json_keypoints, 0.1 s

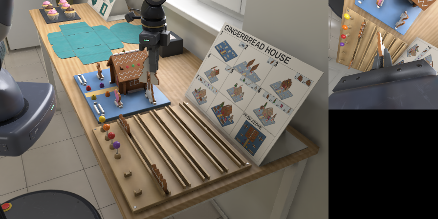R 486 159 189, 0 0 -100, 23 97 0, 6. Base. Camera 578 -691 620, -6 82 -57, 100 8 1
{"arm": {"points": [485.7, 159.5, 308.6, 482.5, 146.3, 188.6, 488.6, 171.9, 188.5]}, "base": [0.0, 0.0, 0.000]}

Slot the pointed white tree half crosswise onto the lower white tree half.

{"arm": {"points": [481.9, 186.5, 309.3, 481.2, 174.7, 189.3, 483.0, 198.3, 189.3]}}
